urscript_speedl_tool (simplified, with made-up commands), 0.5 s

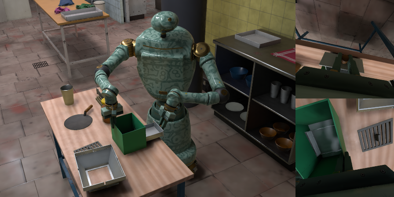R -225 991 1450, 0 100 0, -88 0 -47, 2. L 38 1077 1538, -41 89 -21, 46 0 -89, 19. Base. Camera 1111, -2 49 87, 100 4 0

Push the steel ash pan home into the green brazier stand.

right: speedl(in_tool([0.000, 0.000, 0.000, 0.00, 0.00, 0.00]), a=5)
right: rq_move(255)
left: speedl(in_tool([-0.054, -0.011, 0.030, -0.01, 0.01, -0.03]), a=5)
left: rq_move(255)
set_base([0.000, 0.000, 0.000])
